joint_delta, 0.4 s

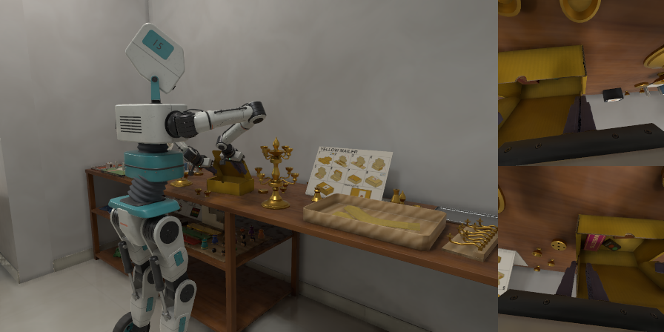R joints 102 30 -126 116 34 -60 108, 554 -108 133, 70 8 -70, -8 100 4, 24. L joints 83 19 -119 114 15 -95 125, 530 97 113, 86 15 -49, -19 98 -4, 2. Torso joints 398. Base. Camera -832 -1287 483, 76 62 -17, 63 -78 0

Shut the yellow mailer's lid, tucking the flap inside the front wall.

R596527508593620480433508 L500502500500501505500499 B500500500
